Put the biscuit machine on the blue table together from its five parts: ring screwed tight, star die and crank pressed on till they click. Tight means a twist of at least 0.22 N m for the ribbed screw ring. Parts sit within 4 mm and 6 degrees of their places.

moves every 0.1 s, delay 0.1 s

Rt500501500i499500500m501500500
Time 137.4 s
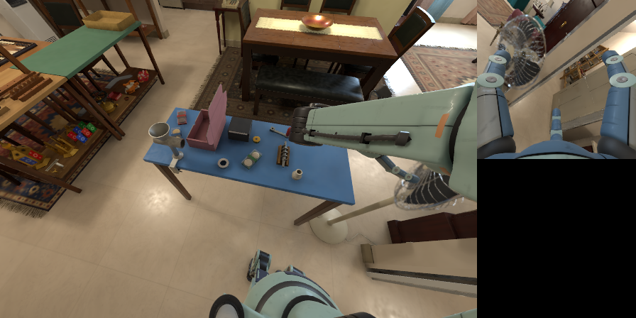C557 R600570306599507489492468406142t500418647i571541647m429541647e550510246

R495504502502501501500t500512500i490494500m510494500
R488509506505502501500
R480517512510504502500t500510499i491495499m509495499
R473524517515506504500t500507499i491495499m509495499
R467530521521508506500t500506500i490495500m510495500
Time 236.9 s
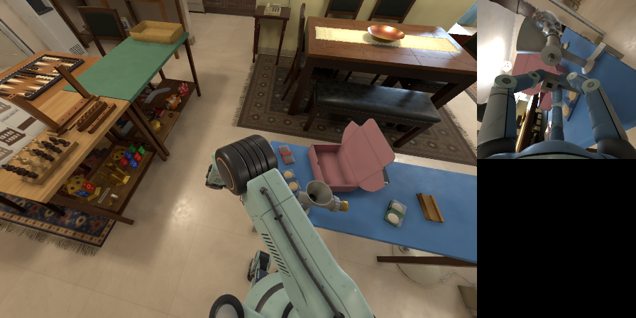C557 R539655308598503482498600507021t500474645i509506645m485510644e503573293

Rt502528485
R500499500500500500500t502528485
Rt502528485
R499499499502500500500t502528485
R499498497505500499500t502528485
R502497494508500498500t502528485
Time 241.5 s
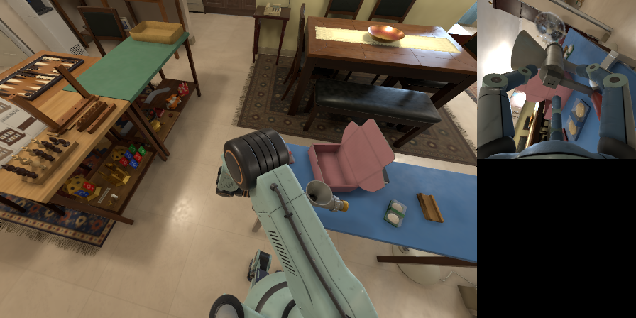C557 R548652302599501483501599515066t500459646i536521646m465521646e507568294

R481466503502500513500
R488464501503500514500
R493469501502500513500
R496478501501501509500
R497484501501501506500
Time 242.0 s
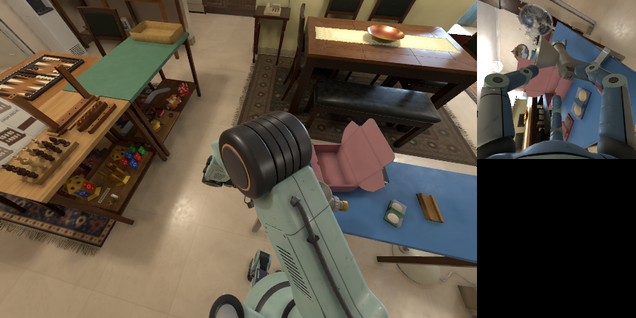C557 R539638304596523484480596518064t500460646i535520646m466520646e509547284

R498492500
R499498500500500501500
R500500500
hold
hold
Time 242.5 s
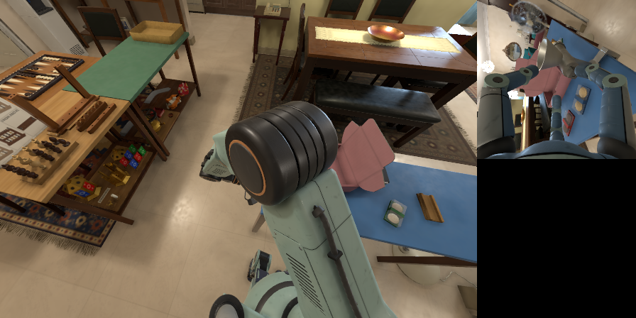C557 R538634304595528484475595519064t500460646i535520646m466520646e512542280

hold
hold
hold
hold
hold
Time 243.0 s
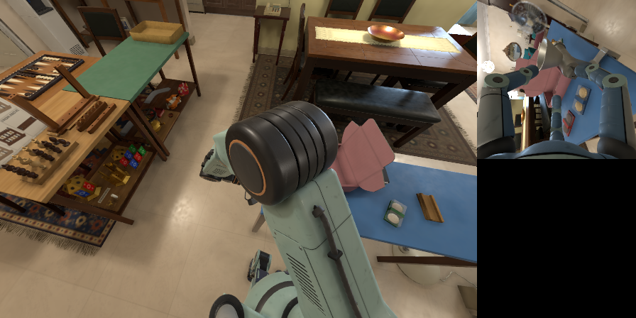C557 R538634304595528484475595519064t500460646i535520646m466520646e512542280

done
